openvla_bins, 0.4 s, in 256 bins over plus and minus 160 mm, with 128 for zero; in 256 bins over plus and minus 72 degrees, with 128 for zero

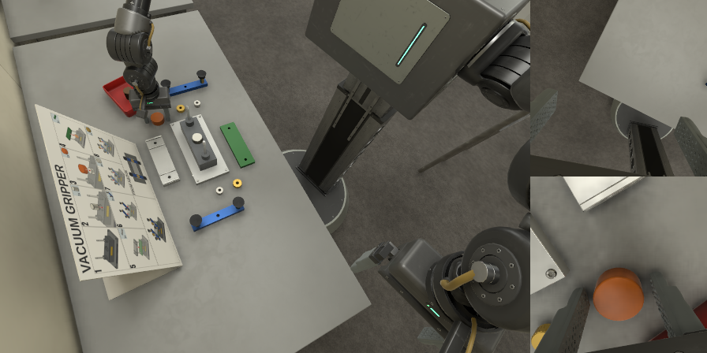R -359 -195 970, -12 43 89, -97 14 -20, 57. L 174 168 398, -12 43 89, -67 -70 25, 110. Base. Camera 840, 12 -43 -89

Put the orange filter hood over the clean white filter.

128 128 128 127 128 128 80 128 128 128 128 128 128 255 128 128 128
